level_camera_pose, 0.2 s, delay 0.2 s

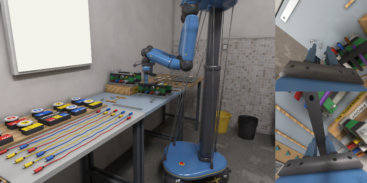R 115 281 1975, 0 100 1, -94 0 -35, 30. L 62 295 1556, 0 100 0, -7 0 100, 34. Base. Camera 456, 0 23 97, 100 1 0
R529570744500600501406500465030 L516574639500600500493500600034 B500500500

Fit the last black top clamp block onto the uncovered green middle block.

R538571721500600500425500433000 L515574639
